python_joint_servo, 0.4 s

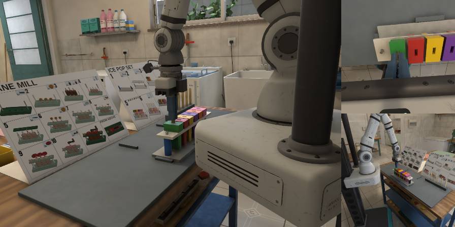R joints -23 21 141 0 18 -6, 366 128 956, 0 0 -100, 48 -88 0, 2. Torso joints 589. Base. Camera -287 516 1171, 83 -49 -26, -52 -86 -5
arm.servo_j([-0.395, 0.365, 2.458, 0.002, 0.313, -0.103])
arm.gripper.move(0.002)
torso.move(0.589)
base.move(0.000, 0.000, 0.000)

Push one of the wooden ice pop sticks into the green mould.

arm.servo_j([-0.395, 0.376, 2.457, 0.002, 0.303, -0.104])
arm.gripper.move(0.000)
